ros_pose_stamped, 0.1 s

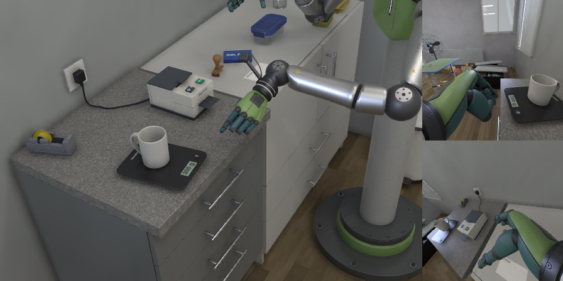R 549 -94 1123, 27 76 -59, 91 -40 -9, 96, tips 15 -12 123, 21 106 124, 4 106 125, -13 107 122, -28 104 102. L 679 419 993, 68 10 -72, -23 -91 -35, 0, tips 21 -44 81, 18 -46 124, 6 -44 74, -10 -40 66, -22 -38 60. Camera 740 1503 1802, -2 -79 -61, -100 7 -7
right_pose: {position: {x: 0.5489, y: -0.0942, z: 1.1230}, orientation: {x: -0.756, y: -0.472, z: -0.356, w: 0.282}}
right_gripper: {position: 0.0960}
right_thumb: {thumb_x: 0.0149, thumb_y: -0.0120, thumb_z: 0.1231}
right_index: {index_x: 0.0211, index_y: 0.1056, index_z: 0.1242}
right_middle: {middle_x: 0.0039, middle_y: 0.1063, middle_z: 0.1253}
right_ring: {ring_x: -0.0126, ring_y: 0.1067, ring_z: 0.1216}
right_little: {little_x: -0.0282, little_y: 0.1043, little_z: 0.1022}
left_pose: {position: {x: 0.6790, y: 0.4188, z: 0.9928}, orientation: {x: -0.912, y: 0.171, z: -0.351, w: 0.123}}
left_gripper: {position: 0.0000}
left_thumb: {thumb_x: 0.0208, thumb_y: -0.0437, thumb_z: 0.0805}
left_index: {index_x: 0.0179, index_y: -0.0463, index_z: 0.1240}
left_middle: {middle_x: 0.0061, middle_y: -0.0437, middle_z: 0.0744}
left_ring: {ring_x: -0.0097, ring_y: -0.0403, ring_z: 0.0659}
left_little: {little_x: -0.0223, little_y: -0.0383, little_z: 0.0597}

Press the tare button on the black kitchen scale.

right_pose: {position: {x: 0.5489, y: -0.0943, z: 1.1231}, orientation: {x: -0.756, y: -0.472, z: -0.356, w: 0.282}}
left_pose: {position: {x: 0.7066, y: 0.4118, z: 0.9739}, orientation: {x: -0.913, y: 0.240, z: -0.305, w: 0.129}}
left_thumb: {thumb_x: 0.0213, thumb_y: -0.0445, thumb_z: 0.0806}
left_index: {index_x: 0.0175, index_y: -0.0490, index_z: 0.1248}
left_middle: {middle_x: 0.0060, middle_y: -0.0434, middle_z: 0.0746}
left_ring: {ring_x: -0.0097, ring_y: -0.0403, ring_z: 0.0658}
left_little: {little_x: -0.0222, little_y: -0.0383, little_z: 0.0596}
